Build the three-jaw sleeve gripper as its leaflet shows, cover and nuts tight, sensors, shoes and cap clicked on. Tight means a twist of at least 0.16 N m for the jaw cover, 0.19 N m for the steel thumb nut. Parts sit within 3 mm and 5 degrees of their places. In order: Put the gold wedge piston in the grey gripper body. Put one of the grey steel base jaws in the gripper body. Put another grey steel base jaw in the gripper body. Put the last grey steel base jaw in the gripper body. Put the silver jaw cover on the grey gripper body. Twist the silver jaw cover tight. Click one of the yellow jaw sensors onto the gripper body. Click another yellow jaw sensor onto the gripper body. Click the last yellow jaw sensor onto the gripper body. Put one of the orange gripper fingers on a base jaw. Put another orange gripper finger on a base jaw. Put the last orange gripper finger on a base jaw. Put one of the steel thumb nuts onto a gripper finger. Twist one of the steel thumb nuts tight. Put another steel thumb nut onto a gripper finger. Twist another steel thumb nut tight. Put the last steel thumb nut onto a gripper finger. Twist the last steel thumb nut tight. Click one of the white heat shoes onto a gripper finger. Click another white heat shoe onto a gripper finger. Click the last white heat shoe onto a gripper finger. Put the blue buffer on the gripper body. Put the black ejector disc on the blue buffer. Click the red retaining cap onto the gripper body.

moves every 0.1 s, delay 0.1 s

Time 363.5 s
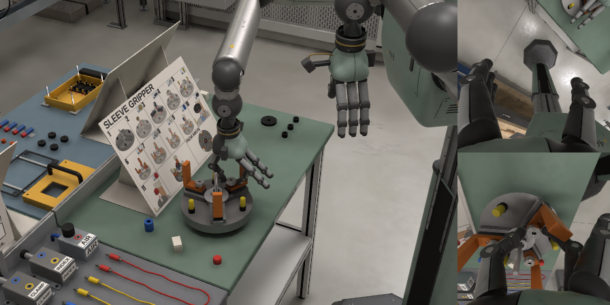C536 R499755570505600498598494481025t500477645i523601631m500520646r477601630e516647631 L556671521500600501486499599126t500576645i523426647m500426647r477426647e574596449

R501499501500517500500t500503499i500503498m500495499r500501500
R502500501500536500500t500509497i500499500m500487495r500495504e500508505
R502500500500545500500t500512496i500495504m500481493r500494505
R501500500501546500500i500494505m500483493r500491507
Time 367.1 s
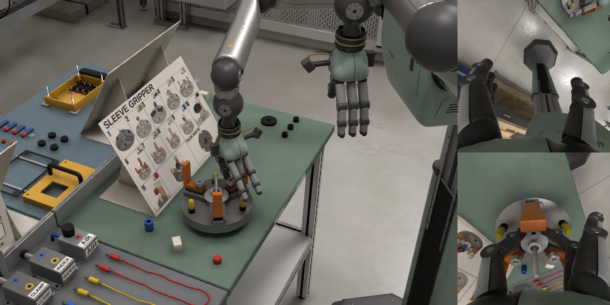C536 R499755570505600497565494424024t500478644i523591639m500520646r477593637e517652635 L556671521500600501486499599126t500576645i523426647m500426647r477426647e574596449

R501499500500454500500t500500501m500499500
R500498500500458500500t500506499i500508493m500491498r500505495
R500498500499473500500t500501500i500506495m500499500r500503497
R501499500499492500500t500504500m500498501
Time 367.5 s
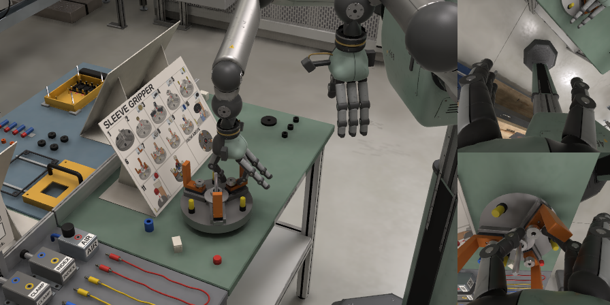C536 R499755570506600499598494480025t500476645i523598633m500520646r477601631e516647631 L556671521500600500486500599126t500576645i523426647m500426647r477426647e574596449

R501500501500517500500t500503499i500504496m500496499r500501499
R502500501501536500500t500509498i500499501m500488496r500495504
R502500501501545500500t500513495i500494505m500481492r500494505
R501499501501546500500i500494505r500494505e501509505
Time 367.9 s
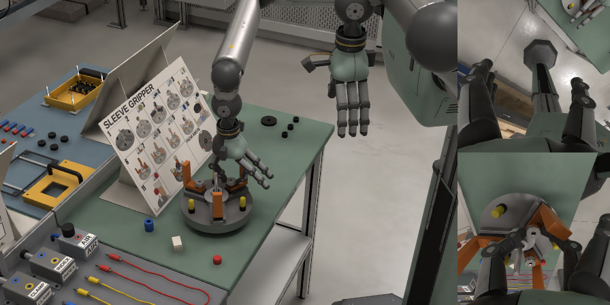C536 R499755570506600498593494463021t500479645i523601630m500518646r477601630e517649632 L556671521500600501486499599126t500576645i523426647m500426647r477426647e574596449

R501499500500546500500i500494505r500494505
R501499500500545501500i500494505r500493505
R502499501501546501500i500493505r500493504
R501499501501543500500r500493504
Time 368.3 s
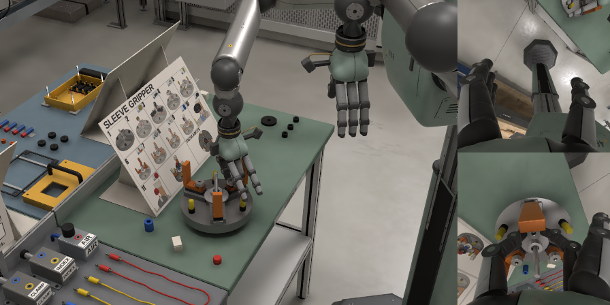C536 R499755570504600496548495412019t500481644i523594636m500517646r477593637e517653636 L556671521500600501486499599126t500576645i523426647m500426647r477426647e574596449

R501499500500526500500r500493504
R501499500500509500500i500497502r500493504
Ri500497502r500493504
R501499501500500500500r500493503
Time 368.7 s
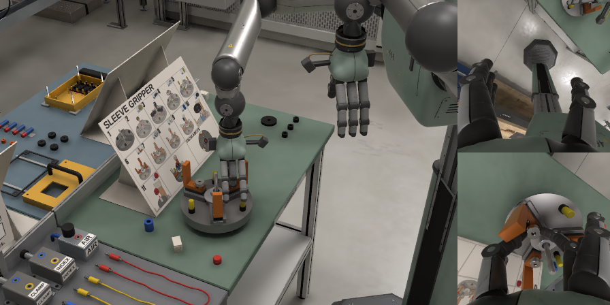C536 R499755570503600496509496400019t500481644i523589640m500517646r477585641e518656637 L556671521500600501486499599126t500576645i523426647m500426647r477426647e574596449

Rt500509497m500487495r500496502
R501499501500501500500t500503499i500501499m500495499r500501499
R501499501500498500500t500499500m500501500r500504498
R501499501500482500500r500504498e499493497
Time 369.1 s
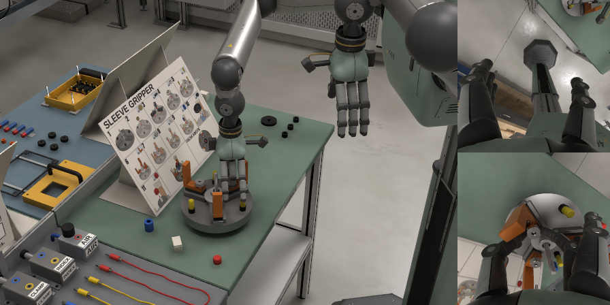C536 R499755570503600496508496400020t500480644i523587641m500518646r477580644e518656637 L556671521500600501486499599126t500576645i523426647m500426647r477426647e574596449

R501499500500464500500t500499500
R501499500499456500500t500499500m500500499
R501499500499454500500t500496500m500502500
R501499501499454500500t500494500i500505497m500506500r500507496e498488492
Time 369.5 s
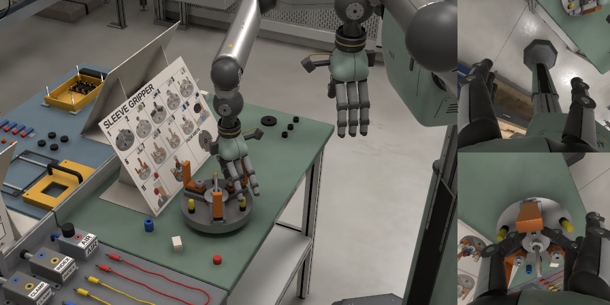C536 R499755570504600496557494418023t500479644i523588640m500520646r477583642e517653635 L556671521500600501486499599126t500576645i523426647m500426647r477426647e574596449

R500499500499454500500t500500501i500515489m500501501r500520487
R500499501500454500500t500499500m500501500
R501499500500457501500t500506499i500507494m500492498r500510493
R501499500499473501500t500501500i500504497m500499500r500503497
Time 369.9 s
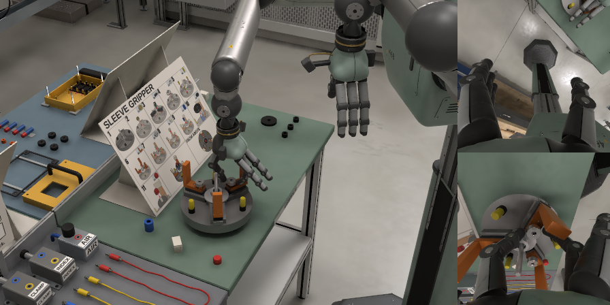C536 R499755570506600499596494474028t500476645i523600631m500522646r477601631e516648632 L556671521500600500486500599126t500576645i523426647m500426647r477426647e574595449

R501499500500493500500t500504500m500497501r500502498
R501499501500517500500t500502500i500501499m500498500r500501499
R502500501500536500500t500507498i500497502m500489497r500496503e500509505
R502500501500545500500t500512496i500495504m500482493r500494505
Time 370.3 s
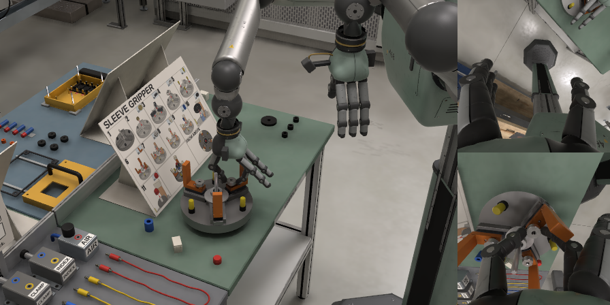C536 R499755570505600498596494471022t500479645i523601631m500519646r477602630e516648631 L556671521500600501486499599126t500576645i523426647m500426647r477426647e574595449

R501499501501547500500t500512496i500493505r500494505
R501499501501546500500t500512496i500495504m500483493r500494505
R501499500500545500500t500512496i500497502r500493505e501509504
R501499500500546500500i500499501m500482493r500493505
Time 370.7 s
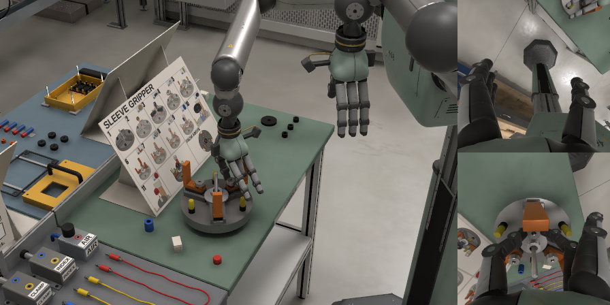C536 R499755570504600497555495416019t500481644i523590639m500517646r477595636e517653635 L556671521500600501486499599126t500576645i523426647m500426647r477426647e574596449

R502499500500542500500t500509497m500487495r500496503
R502499501500527500500t500503499m500495499r500502499
R501500501500507500500t500499500m500501500r500504497
R501499500500483500500
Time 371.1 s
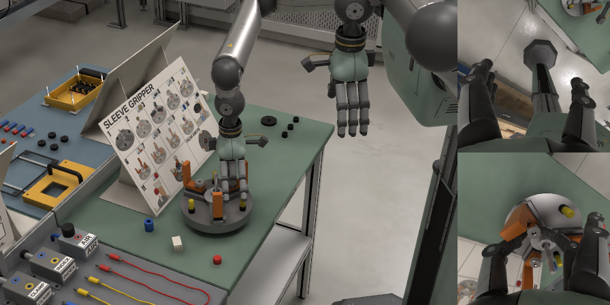C536 R499755570503600495509495401020t500481644i523590639m500518646r477591639e518656637 L556671522500600501486500599126t500576645i523426647m500426647r477426647e574596449

R501499500500464500500t500499500i500501500r500502498
R501499500500456500500t500499500m500500499r500502498e498487492
R501499501499454500500t500497500m500503500r500502499
R501499501499454500500t500493500i500504497m500506500
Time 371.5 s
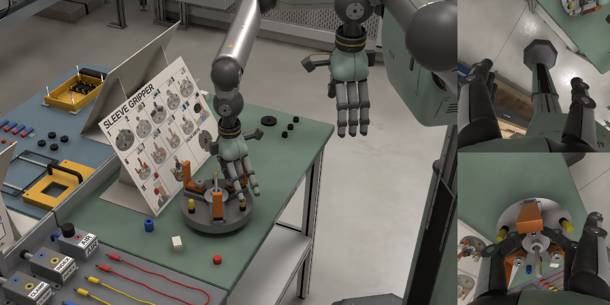C536 R499755570505600497557495418023t500479644i523590640m500520646r477590639e517653635 L556671521500600501486499599126t500576645i523426647m500426647r477426647e574595449

R500499501499454500500t500498501i500513489m500501501r500513490
R500499500500455501500m500497501
R501499500500457501500t500499500
R501499501500473500500t500501500i500507494m500499500e499491492
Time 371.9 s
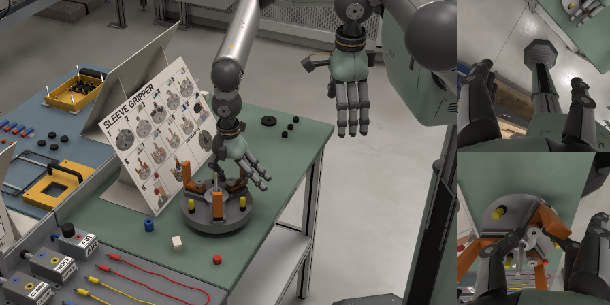C536 R499755570505600499596494474028t500475645i523597634m500521647r477599632e516648632 L556671522500600500486500599126t500576645i523426647m500426647r477426647e574595449

R501499500500493500500t500507498i500504496m500492497r500502498
R502499500500517500500t500502500i500504496m500498500r500502498
R501500501500536500500t500504500m500501500
R501500501500545500500t500502500m500496499r500502498
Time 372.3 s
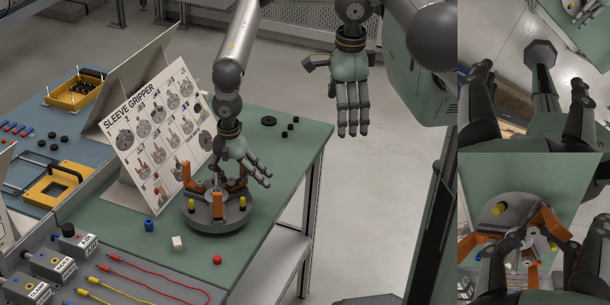C536 R499755570506600499596494471023t500478645i523598633m500518646r477600632e516647631 L556671521500600501486499599126t500576645i523426647m500426647r477426647e574596449

R501500501500546500500t500507497i500501499m500487495r500499500
R501499500500545500500t500511495i500498502m500480492r500496503e501510505
R501499501501546500500t500511496i500495503m500482493r500494505
R501499501501546500500t500511496i500495504m500482493r500495503
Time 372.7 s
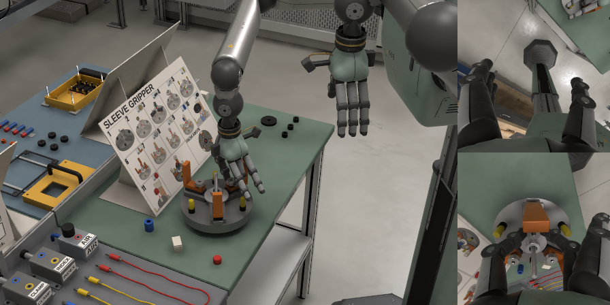C536 R499756570504600496556494417019t500480644i523596635m500517646r477595636e517652635 L556671522500600501486500599126t500576645i523426647m500426647r477426647e574596449

R501499500501543500500t500508497i500497502m500486495r500498501
R501499501500528500500t500503499i500501499m500495499r500502499
R501499501500508500500t500499500i500503498m500501500r500501500
R501499501500483500500e499493497
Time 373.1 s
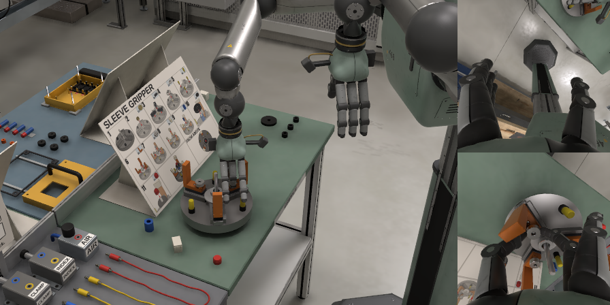C536 R499755570503600495508495400020t500480644i523590639m500518646r477593637e518657637 L556671521500600501486499599126t500576645i523426647m500426647r477426647e574596449

R501499501500463500500t500499500r500501500
R501499500499455500500t500499500m500500499r500502499
R501499500499454500500t500496500m500502499
R501499501499454500500t500493500i500503497m500506500r500504497e497487490
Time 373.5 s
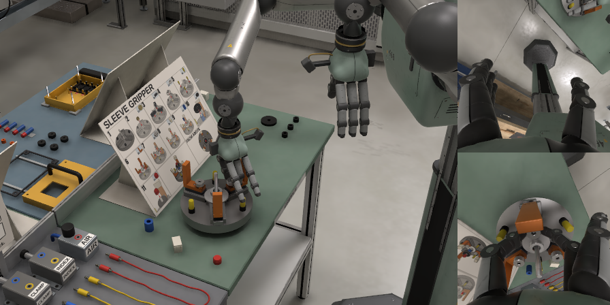C536 R499755570505600496557494418023t500478644i523594636m500519646r477594637e517653635 L556671521500600501486499599126t500576645i523426647m500426647r477426647e574596449

R501499501499454501500t500499501i500508493m500501501r500509493
R500499501499454501500t500503501m500498501
R501499500500458500500t500503501
R501498500500472500500t500504500m500496500
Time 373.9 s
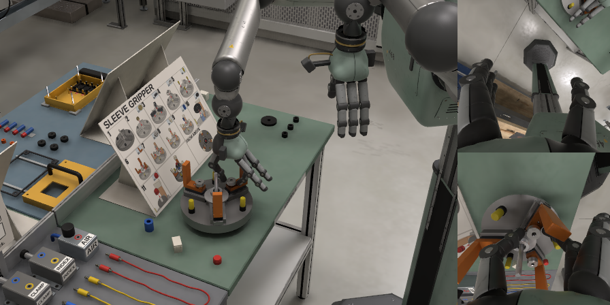C536 R499756570506600498596494474026t500477645i523598633m500521647r477600632e516648632 L556671521500600500486500599126t500576645i523426647m500426647r477426647e574596449

R501499500500493500500t500503499m500496499
R501500501500517500500t500508497i500501499m500488496r500499500
R501500501500537500500t500512496i500497502m500482493r500496503
R501499501500545500500t500512496i500494505m500482493r500493505e501510507
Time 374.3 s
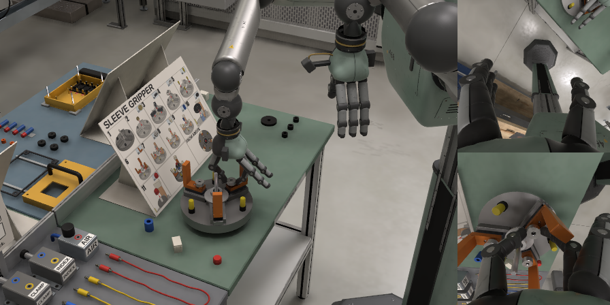C536 R499755570506600498596494471020t500480644i523599633m500517646r477599633e516647631 L556671521500600501486499599126t500576645i523426647m500426647r477426647e574596449

R501499501501546500500i500494505m500482493r500495504
R501499500501545500500i500496503r500497502
R501499500501545500500i500497502r500499501
R501499501500545500500i500497502
